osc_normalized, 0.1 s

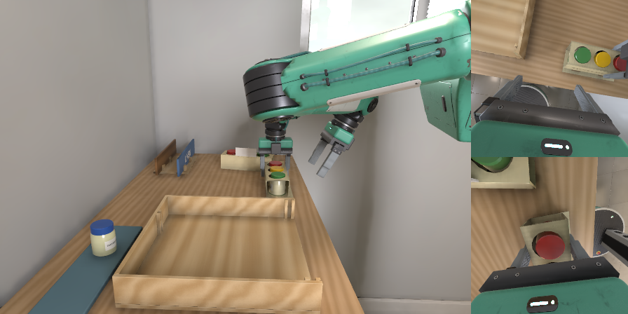R 528 -246 33, -2 -1 -100, -97 -23 2, 70. L 383 -84 119, 45 12 -89, 25 -97 -1, 110. Base. Camera 353 816 390, 27 -92 -27, -96 -29 1

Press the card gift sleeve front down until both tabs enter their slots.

[-0.005, -0.002, -0.005, 0.000, 0.004, -0.002, -0.16, 0.000, 0.000, 0.000, 0.000, 0.000, 0.000, -1.00, 0.000, 0.000, 0.000]
